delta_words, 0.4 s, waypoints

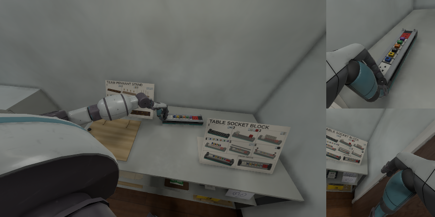R 465 142 -284, 0 100 0, 56 0 83, 119, tips 21 -14 152, 30 130 154, 6 130 154. L 8 664 579, 22 96 -19, -70 2 -72, 11, tips 25 -35 153, 24 -77 154, 9 -56 78. Base. Head 34 44. Camera 730, 0 70 72, 100 0 0

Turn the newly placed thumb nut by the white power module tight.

R right 0 tipaway 0t500500500i500500500m500500500 L up 24 tipaway 0 open 11t498507500i499490500m500501509 B500500500 E496500
